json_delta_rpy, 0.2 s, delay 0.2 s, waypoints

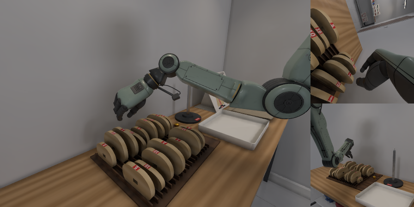R 701 197 189, 60 -11 -79, 19 98 2, 11, tips 19 35 149, 21 77 150, 8 52 89, -13 48 79. Camera 285 552 416, 57 -76 -31, -81 -59 -2

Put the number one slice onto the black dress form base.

{"arm": {"position": {"x": 7.3, "y": 0.4, "z": -17.2}, "rotation": {"roll": -0.9, "pitch": -1.6, "yaw": 3.0}, "thumb": {"thumb_x": 0.2, "thumb_y": -0.7, "thumb_z": 0.7}, "index": {"index_x": -0.1, "index_y": 0.2, "index_z": -0.2}, "middle": {"middle_x": -0.6, "middle_y": 0.1, "middle_z": 0.5}, "ring": {"ring_x": -0.3, "ring_y": -0.3, "ring_z": 1.0}}}
